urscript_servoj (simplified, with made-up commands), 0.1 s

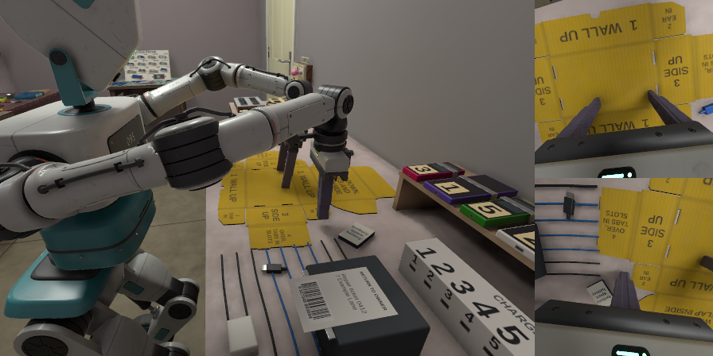R joints 107 13 -103 55 -71 93 -139, 583 -116 35, 0 0 -100, 1 100 0, 0. L joints 115 15 -121 64 128 -89 38, 526 129 17, -16 0 -99, 2 100 0, 110. Torso joints 247. Camera 405 -637 405, 8 89 -46, 100 -10 -1
right: servoj([1.8743, 0.2303, -1.7975, 0.9540, -1.2439, 1.6189, -2.4301])
right: rq_move(255)
left: servoj([2.0097, 0.2645, -2.1043, 1.1122, 2.2370, -1.5525, 0.6658])
left: rq_move(36)
set_torso([0.247])

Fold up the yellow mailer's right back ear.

right: servoj([1.8634, 0.2216, -1.7995, 0.9378, -1.2469, 1.6151, -2.4373])
right: rq_move(254)
left: servoj([1.9765, 0.2589, -2.1139, 1.1037, 2.2331, -1.5342, 0.6587])
set_torso([0.246])
